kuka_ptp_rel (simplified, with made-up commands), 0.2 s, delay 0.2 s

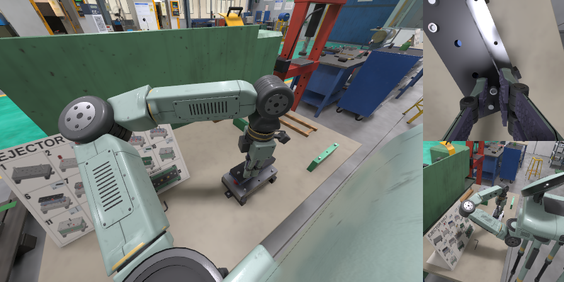R joints -7 111 67 126 60 95 -9, 379 -304 132, 0 0 -100, -90 44 0, 15. Torso joints 618. Base. Camera 224 -48 504, 61 -42 -67, -57 -82 0

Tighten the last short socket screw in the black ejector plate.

PTP_REL {A1 -0.70, A2 0.60, A3 0.55, A4 -0.37, A5 -0.56, A6 -0.60, A7 -23.28}
